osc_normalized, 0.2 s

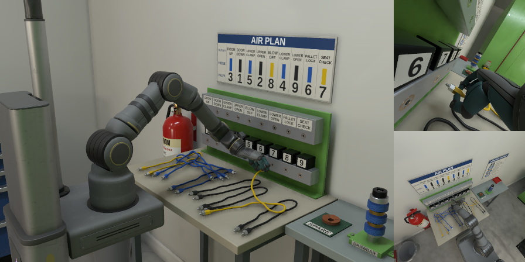R 591 -99 905, 37 -28 -88, -4 -96 29, 1, tips 16 30 89, 16 48 91, 5 38 53. Base. Camera -360 -957 1426, 58 76 -28, 80 -61 0

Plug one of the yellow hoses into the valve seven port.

[0.008, 0.002, -0.005, 0.000, 0.000, 0.000, 1.00, 0.000, 0.000, 0.000, 0.000, 0.000, 0.000, 0.000, 0.000, 0.000, 0.000, 0.000, 0.000]
